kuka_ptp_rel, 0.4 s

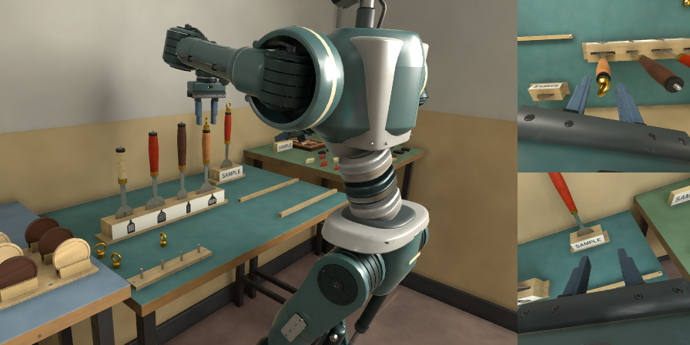R joints 32 78 -61 129 0 -54 87, 474 -331 207, 87 -7 -50, -9 -100 0, 42. L joints 99 0 -98 56 101 -89 40, 546 -22 290, 0 1 -100, 26 96 1, 39. Torso joints 422. Base. Camera -373 782 502, 62 -72 -30, -75 -66 4

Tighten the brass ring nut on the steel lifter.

R: PTP_REL {A1 -0.02, A2 -0.04, A3 -0.02, A4 -0.08, A5 -0.04, A6 0.05, A7 0.02}
L: PTP_REL {A1 0.78, A2 -0.33, A3 -1.71, A4 -0.51, A5 1.94, A6 0.71, A7 50.28}
